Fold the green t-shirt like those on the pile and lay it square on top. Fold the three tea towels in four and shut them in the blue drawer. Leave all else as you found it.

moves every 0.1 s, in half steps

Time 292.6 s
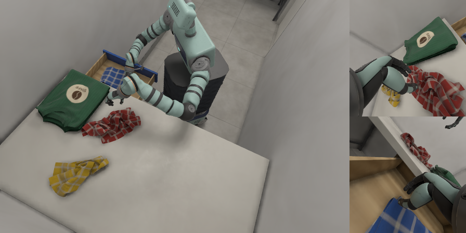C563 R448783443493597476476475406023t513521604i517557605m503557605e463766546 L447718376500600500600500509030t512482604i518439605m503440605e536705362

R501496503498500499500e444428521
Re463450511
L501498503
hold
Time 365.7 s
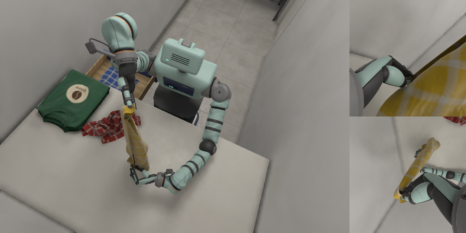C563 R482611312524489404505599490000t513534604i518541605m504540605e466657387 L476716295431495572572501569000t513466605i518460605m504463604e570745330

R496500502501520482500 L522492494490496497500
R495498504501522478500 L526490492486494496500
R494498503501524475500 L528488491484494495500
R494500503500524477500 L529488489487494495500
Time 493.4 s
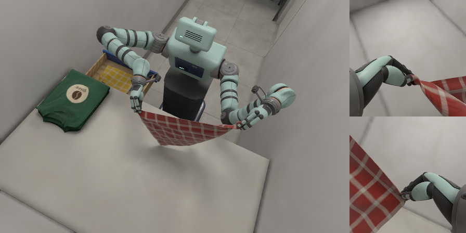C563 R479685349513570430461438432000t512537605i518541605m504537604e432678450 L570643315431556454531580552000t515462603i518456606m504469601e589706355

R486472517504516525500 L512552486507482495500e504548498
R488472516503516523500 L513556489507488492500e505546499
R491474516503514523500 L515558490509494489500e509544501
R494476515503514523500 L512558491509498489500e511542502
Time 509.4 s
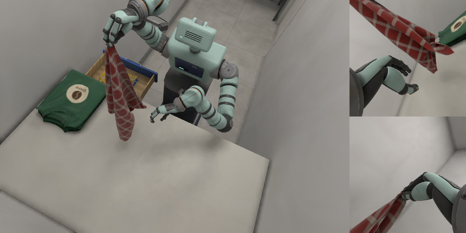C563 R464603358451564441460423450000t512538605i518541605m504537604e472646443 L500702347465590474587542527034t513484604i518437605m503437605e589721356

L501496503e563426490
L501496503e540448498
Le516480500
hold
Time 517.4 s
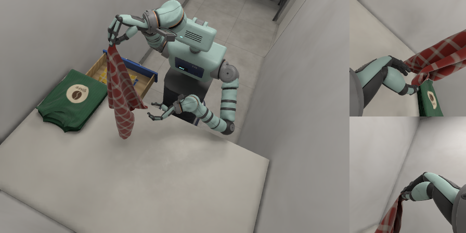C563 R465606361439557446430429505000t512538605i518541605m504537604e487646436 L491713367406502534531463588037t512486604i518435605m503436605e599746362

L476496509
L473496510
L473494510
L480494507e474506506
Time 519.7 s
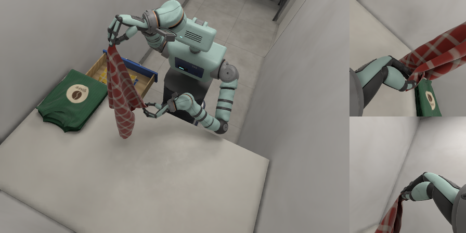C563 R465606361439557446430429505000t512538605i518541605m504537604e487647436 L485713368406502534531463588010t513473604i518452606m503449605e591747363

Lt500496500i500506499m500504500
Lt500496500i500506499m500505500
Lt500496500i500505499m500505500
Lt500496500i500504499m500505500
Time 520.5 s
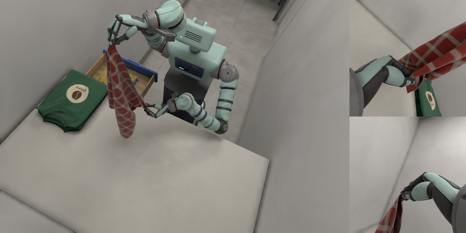C563 R465606361439557446430429505000t512538605i518541605m504537604e487647436 L485713368406502534531463588000t512469606i518458605m503459606e591747363

Lt503477491i498514494m501508496
Lt505465481i496523487m501512492
Lt506460475i496527483m501515491
hold
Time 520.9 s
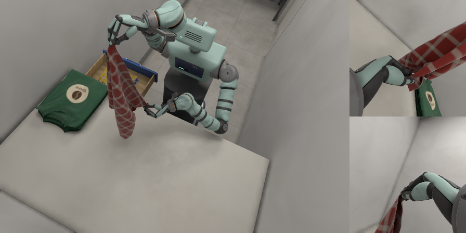C563 R465606361439557446430429505000t512538605i518541605m504537604e487647436 L485713368406502534531463588000t512465605i518460605m504459606e591747363

hold
hold
hold
hold
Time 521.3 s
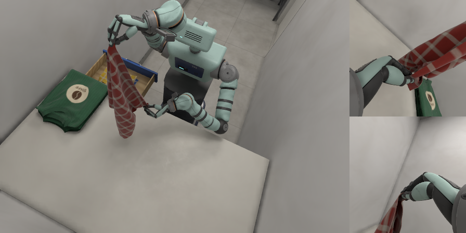C563 R465606361439557446430429505000t512538605i518541605m504537604e487647436 L485713368406502534531463588000t512465605i518460605m504460606e591747363

hold
hold
hold
hold
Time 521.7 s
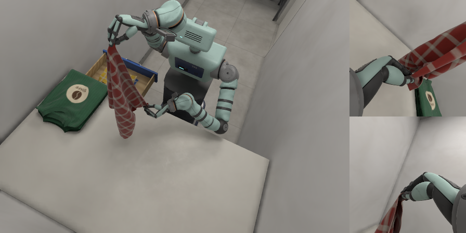C563 R465606361439557446430429505000t512538605i518541605m504537604e487647436 L485713368406502534531463588000t512465605i518460605m504460606e591747363

hold
hold
hold
hold
hold
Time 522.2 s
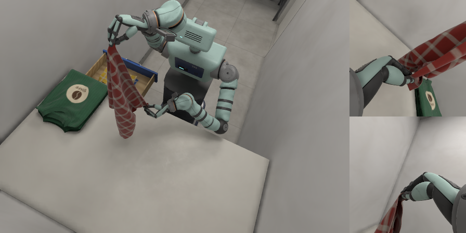C563 R465606361439557446430429505000t512538605i518541605m504537604e487647436 L485713368406502534531463588000t512465605i518460605m504460606e591747363

hold
hold
R500500504502496501500 L512494495493498496500
R501502503505492503500 L527492485485496494500
R501504503507488504500 L540488479480494491500
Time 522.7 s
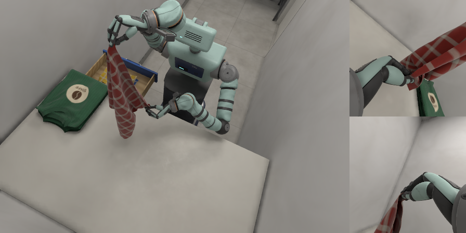C563 R465606361439558445431428501000t512538605i518541605m504537604e484646437 L487712366405506532528467590000t512465605i518460605m504460606e593746362

R502506504507484504500 L546486476476492489500
R501506505507482504500 L550484473472492488500m501514491
R501508503509484505500 L551484472472492488500
R502512501509484505500 L550484469473492487500
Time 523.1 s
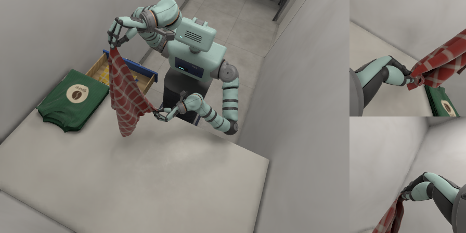C563 R465608360444559441434426489000t512538605i518541605m504537604e476646440 L498710360405519524521483596000t512464605i518460605m503460605e604740360

R502514501509484505500 L550482469473492487500
R502514501507486504500 L550480469476492486500
R502516501506488501500 L550480469477492484500
R503520502506488501500 L550478469475494483500
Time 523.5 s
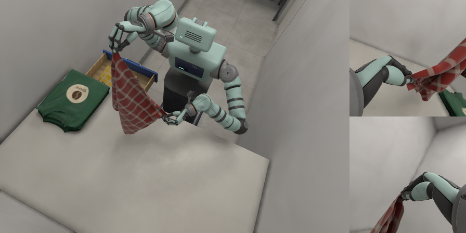C563 R466612360449561439438425477000t512538605i518541605m504537604e469647443 L509707352407533513514500599000t511464605i518461604m503460605e615733359

R504524500505488503500 L552478470476494482500
R504528500505488503500 L552476470476492482500
R504528500507488504500 L551474467475492483500
R504530500507488504500e474508508 L551474467475492483500
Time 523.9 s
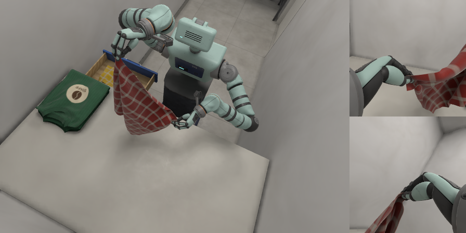C563 R467619359453562437443424469000t512538605i518541605m504537604e463649444 L521703343412547500510517598000t511464605i518461605m503460605e626725360

R506530501505488503500 L550474469478492483500
R506532501505490503500 L550474469478494483500
R504534500506490501500 L550472469477494480500
R503536499506488501500 L553472468478492478500
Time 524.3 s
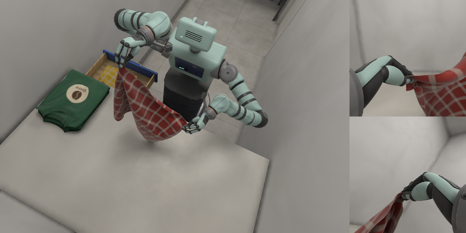C563 R469626358456563436447424461000t512538605i518541605m504537604e457651447 L533698335419557487508533594000t511464605i518461605m503460605e635718363

R504538500505488503500 L552472470480492479500
R504540500505490503500 L552472470480494479500
R504542500505490503500 L552472470480494479500
R504544500506490501500 L551470472478492478500
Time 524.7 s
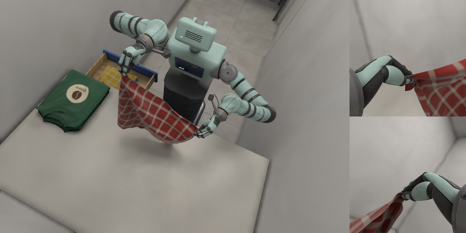C563 R470636357460565435453425454000t512538605i518541605m504537604e452655448 L545693327430566474510546588000t511464605i518461605m503461605e643711368

R504544500506490501500 L548470472479492476500
R503546502507490504500 L547470474481492477500
R503546502507490504500 L545472475480492479500
R504548500505490503500e481516505 L543472478481492477500
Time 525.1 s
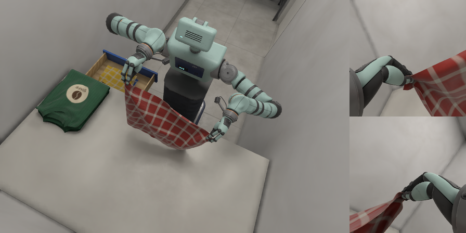C563 R471647357463567435458426447000t512538605i518541605m504537604e447659449 L556687320444572459514557581000t511464605i518461605m503461605e648705372

R504548500503490502500 L540472479482492476500
R503550502506492501500 L539472481484494475500
R504550500506492501500 L537472480484494475500
R504552500503490502500 L537474480483492474500
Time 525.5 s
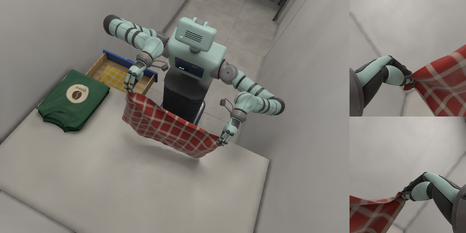C563 R472659356466569435463427442000t512538605i518541605m504537604e443662449 L565682315460575447522564574000t512464604i518460605m503461605e650701374

R504554500503490502500 L536474482483492474500i495525484
R504554500505492503500 L532472484483492477500
R503552502505492503500 L531472486483492477500
R503540502503494502500 L524478491488494481500
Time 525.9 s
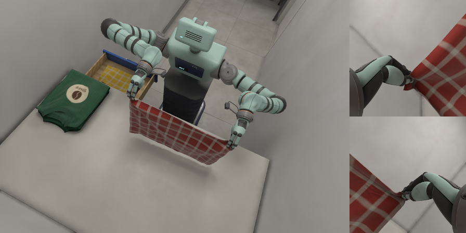C563 R473672355469570435469428437000t512538605i518541605m504537604e439667449 L573677310477573436530568567000t512464605i518460605m503461605e650699375

R501526503503496499500 L514486496493496489500
R501512503 L507492500495498493500
Re501496503
hold
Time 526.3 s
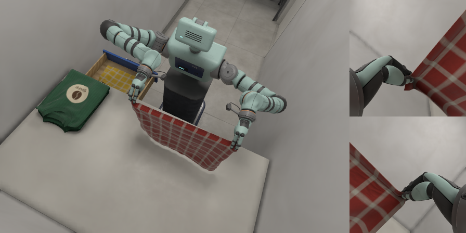C563 R474676355471571435470429436000t512538605i519541605m504537604e438668449 L575675309483572433533568565000t512464604i519460605m503461605e650698376

hold
hold
hold
hold
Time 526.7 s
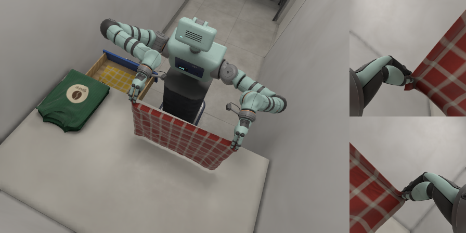C563 R474676355471571435470429436000t512538605i519541605m504537604e438668450 L575675309483572433533568565000t512464604i519460605m503461605e650698376

hold
hold
hold
hold
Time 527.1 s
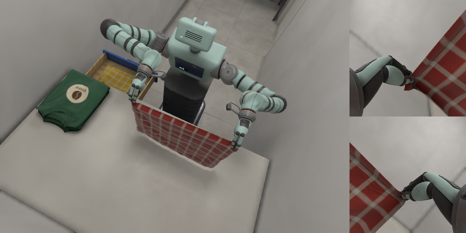C563 R474676355471571435470429436000t512538605i519541605m504537604e438668450 L575675309483572433533568565000t512464604i519460605m503461605e650698376

hold
hold
hold
hold
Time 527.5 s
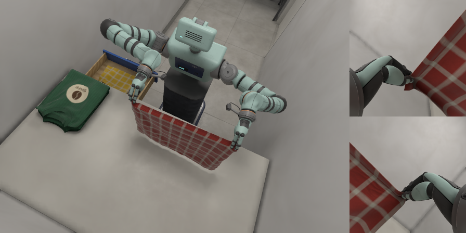C563 R474676355471571435470429436000t512538605i519541605m504537604e438668450 L575675309483572433533568565000t512464604i519460605m503461605e650698375

hold
hold
hold
hold
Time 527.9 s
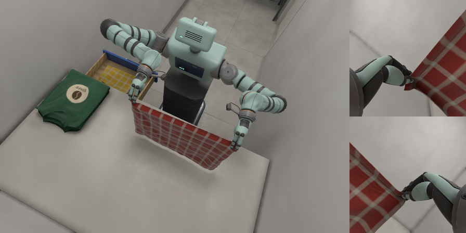C563 R474676355471571435470429436000t512538605i519541605m504537604e438668450 L575675309483572433533568565000t512464604i519460605m503461605e650698375

hold
hold
hold
hold
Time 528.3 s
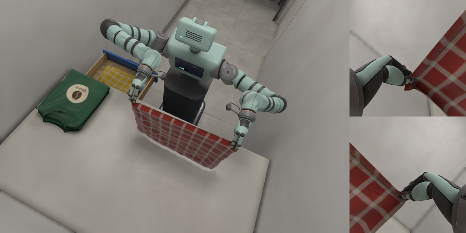C563 R474676355471571435470429436000t512538605i519541605m504537604e438668450 L575675309483572433533568565000t512464604i519460605m503461605e650698375

hold
hold
hold
hold
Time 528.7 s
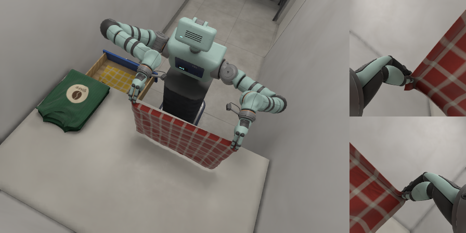C563 R474676355471571435470429436000t512538605i519541605m504537604e438668450 L575675309483572433533568565000t512464604i519460605m503461605e650698375

hold
hold
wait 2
Le495510493
Re498502499 Le482534476
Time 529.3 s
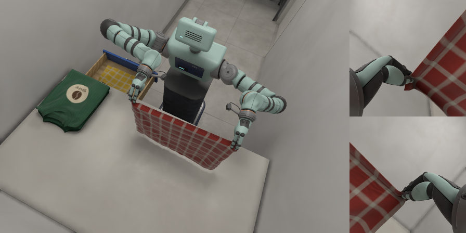C563 R474676355471571436470429436000t512538605i519541605m504537604e438668450 L575675309483572433533568565000t512464604i519460605m503461605e650699375

Le468554463
R496496502 Le456566456
Le447570456
Le439568458
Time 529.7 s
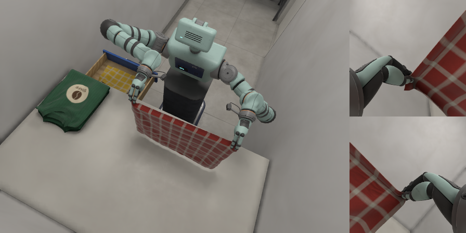C563 R474676355471571436470429436000t512538605i519541605m504537604e438668449 L575675309482572433533568565000t512464604i519460605m503461605e642712367

R497494505499500502500 Le448546470
hold
hold
hold
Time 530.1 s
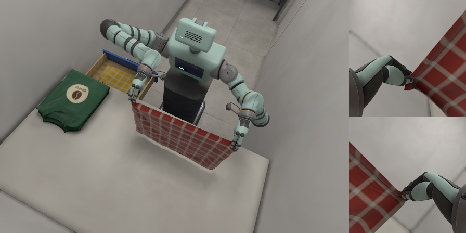C563 R474676355471570435471429436000t512538605i519541605m504537604e438668450 L575675309483572433533568565000t512464604i519460605m503461605e635717363

hold
hold
hold
hold
R504496516502498501500 L506496517502502501500
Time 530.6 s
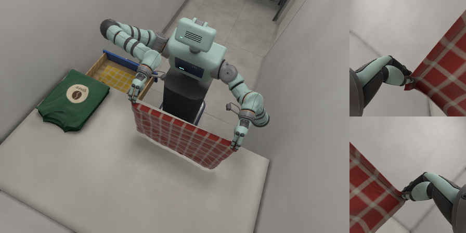C563 R474676355471570435471429436000t512538605i519541605m504537604e438668450 L575675309483572433533568565000t512464604i519460605m503461605e635717363

R510498531503496499500 L512498532
R516500544503496499500 L516502544504504500500
R519504550504496498500 L518504552506506501500e527502518
R520508553505496499500 L522508554506504501500e530506520
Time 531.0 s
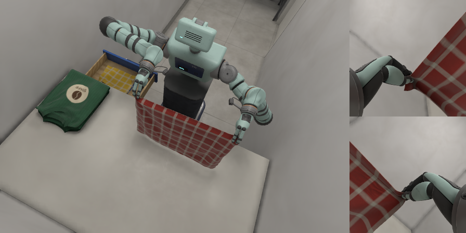C563 R478677363474572436472431434000t512538605i519541605m504537604e437667454 L578677317480574436534567566000t512464604i519460605m503461605e641717367

R520512553505496499500 L523512552505502499500
R519516550505498499500 L519518550506502497500
R516522544505500499500 L516524544506502497500
R508534523506500497500 L509536524506500497500
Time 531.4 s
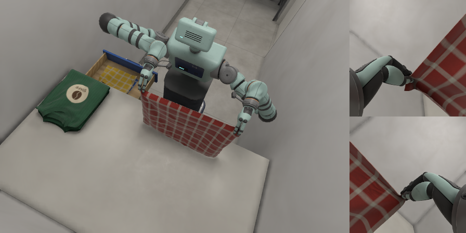C563 R482682373476574438473433431000t512538605i519541605m504537604e436666458 L583681327481577439536564568000t512464604i519460605m503461605e648718372

R498544499506500497500 L498544499506500497500
R486540476508502498500 L486540476506500497500e484532491
R479528460508502498500 L481528461506500497500e473524482
R478520455505500499500 L479518456506500497500
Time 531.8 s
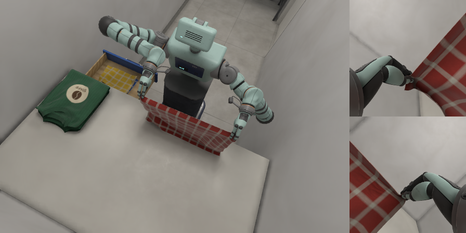C563 R480690369477578442471438427000t512538605i519541605m504537604e435669454 L581690323482580442537560571000t512464604i519460605m503460605e646724371

R477516456504500498500 L479514456
R477516456503500499500 L478516457503500499500
R477520456503500499500 L478520457503500499500
R477522456503500499500e501518478 L478524457501502498500
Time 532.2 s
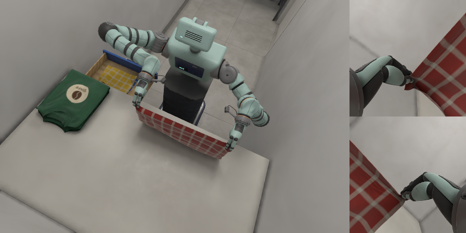C563 R476695359478580445470440425000t512538604i519541605m504537604e435673449 L576695312483582445538557573000t512464604i519460605m503460605e641726368

R478524455503500499500e500516479 L478524457501500498500
R478524455 L479524456501500498500
R477524459502500501500 L480522458501500498500
R477526459503500499500 L480524458503500499500e466520487
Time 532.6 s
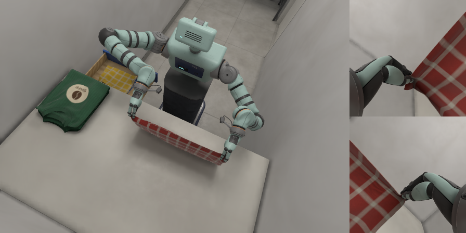C563 R471701349479582446470442424000t512538604i519541605m504537604e435677445 L572701302485583447539555574000t512463604i519460605m503461605e635730365

R477526456 L480524458e465520489
R477526456501500498500 L480526458501500498500e468516491
R478524457503500499500 L480526458501500498500
R480526458 L480526458
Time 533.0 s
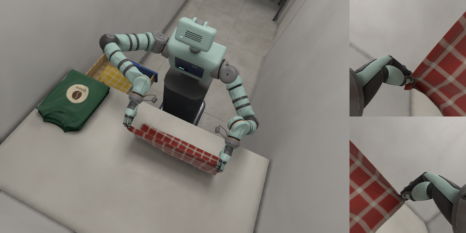C563 R467708339480583448469444423000t512538604i519541605m504537604e436681439 L567708293485584448539553575000t512464604i519460605m503461605e628733363

R477526459 L482524459500500500500
R477526459500500500500 L482526459
R478528457 L482526459500500500500
R478528457500500500500 L482526459
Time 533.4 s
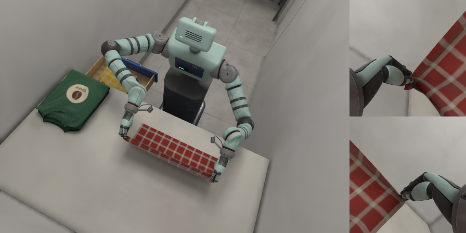C563 R462714329480583449469445422000t512538604i519541605m504537604e438687434 L563714283486585449540552576000t512464604i519460605m503461605e622735361

R479528460502500501500 L482526459502500501500
R479526460e519518472 L482526459
R477528459500500500500 L482526459500500500500
R477528459501500498500 L482528459501500498500
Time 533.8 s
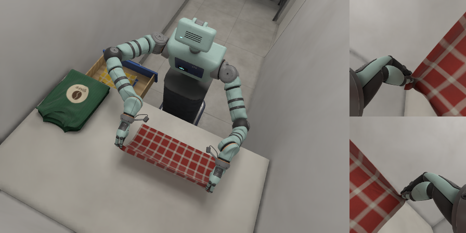C563 R458722320480584450469446422000t512538604i519541605m504537604e441691428 L558721273486586450540551576000t512464604i519460605m503460605e616735359

R480526463 L483526462
R484520472 L486518471
R489512482i496475485 L493510484
R494502494 L499502495
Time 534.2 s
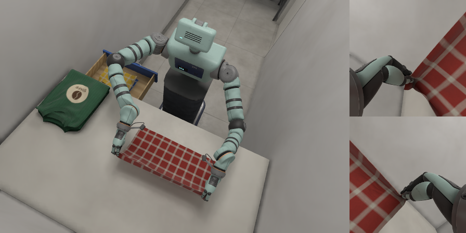C563 R455727313481585450469447421000t512538604i519542605m504537604e445695424 L555727266486586451540550577000t512463604i519460605m503460605e610734358

hold
R498496503
hold
hold
R500498504
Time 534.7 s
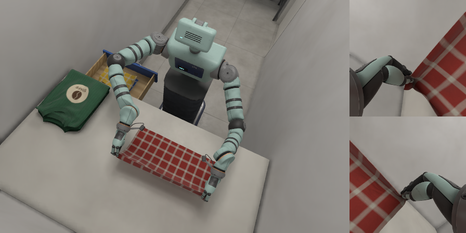C563 R454727312481585450469447421000t512538604i518542605m504537604e445696423 L555727266486586451540550576000t512463604i519460605m503460605e610734358

R504502514502500501500 L506500513
R508508526 L511506525
R513512538 L516512537
R517516547503500499500 L519514543
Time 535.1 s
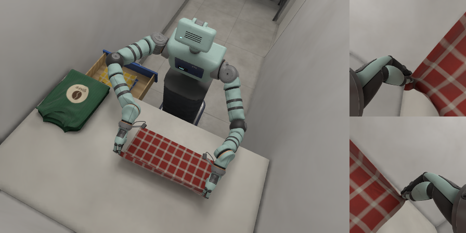C563 R456729317481585451469447421000t512538604i518542605m504537604e442696426 L557729270486586450540551576000t512463604i519460605m503460605e614738360

R519516548e484500516 L521516547
R519516548503502499500e486498517 L521518547503500499500
R520516549504502498500e487500515 L522516545
R520516549505500499500e488500514 L522516545503502502500
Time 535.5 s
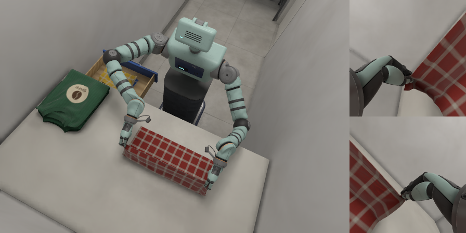C563 R461734327482586452468449420000t512538604i518542605m504537604e438696430 L562734280487586451540550577000t512463604i519460605m503460605e622744365

R519518548e488502514 L522518545503502502500
R520520546503500499500 L522520545
R518522545504500498500 L521522544503500499500
R516526544 L519524543504502500500
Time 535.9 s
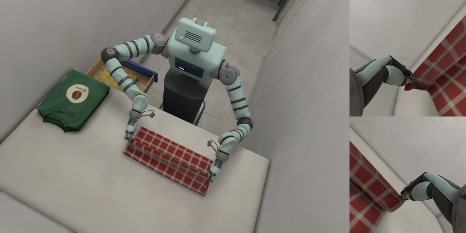C563 R466739336483587455468451419000t512538604i518542605m504538605e435696433 L566739289486587452540549577000t512463604i519460605m503460605e630749370

R514528543 L519526543
R515530541 L519528543
R515530541503500499500 L518530541503500499500
R514532540504502500500e497510501 L519532539504500500500
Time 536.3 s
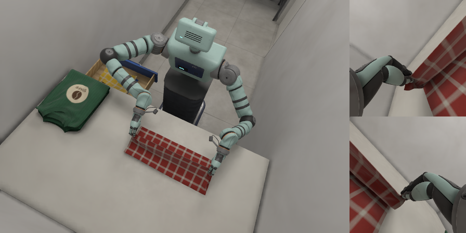C563 R470746345483588455468452418000t512538604i518542605m504538605e433700436 L570746298485588454541548578000t512463604i519460605m503460605e637753377

R514534536504502500500e498510499 L517534538504502500500
R515536534503500499500e498518499 L517536535504502500500
R514538536504500498500 L518536533504500500500
R514538536505500499500 L517538535505500499500
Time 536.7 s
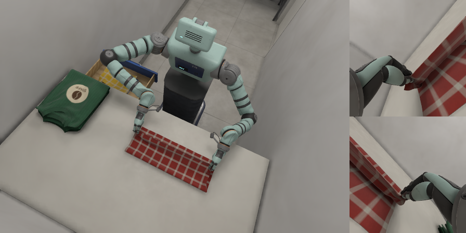C563 R473754353484589458467455417000t512538604i518542605m504538605e432703436 L574754305484589457541546579000t512463604i519460605m503460605e643758384

R513538533 L515538534504502500500
R512536532503500499500 L516534532504502500500
R510528527 L513526526504502500500
R505518519503500499500 L508516518
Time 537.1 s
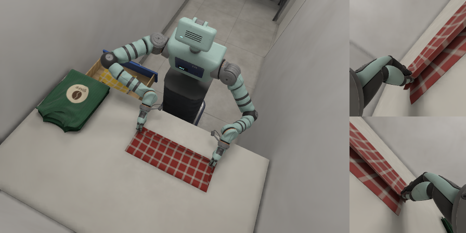C563 R476762359485590459467457416000t512538604i518542605m504538605e432708436 L577762312484590460542543580000t512463604i519460605m503460605e647761391

R503508511 L505508512
L501500505
hold
hold
Rt506535477 L501496503502500501500t506465477i495525484
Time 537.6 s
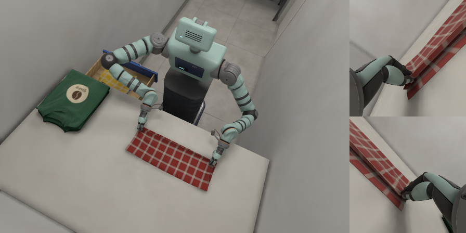C563 R477764360485590460467457416000t512538604i518542605m504538605e432709436 L577763313484590460542543580000t512463604i519460605m503460605e648761392

Rt504524486i498485492m500497496 Lt504475486i497515492m501505496
Rt501499498i500504500m500512501 Lt502499497i500497499m500490500
Rt501483500i500513500m500519501 Lt501517501i500482501m500479502
Rt501477501i500517501m500518502 Lt500521501i500481501m499481501
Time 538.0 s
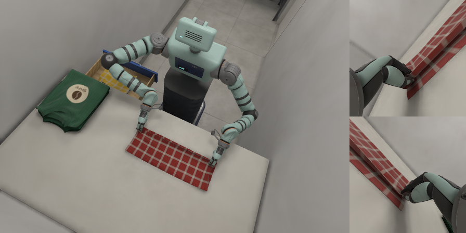C563 R477764360485590460467457416000t512536603i518547606m503547605e432709436 L577763313484591461542542580000t513466603i519454605m504452605e648761392

Rt501476501i499518499m501518500 Lt500520500i498482499m500485499
Rt500489500i499510499m500508500 Lt500509500i499492500m500495499
Rt500497500i500503499m500503500 Lt500502500i499498500
R499498502i500499500m500499500
hold
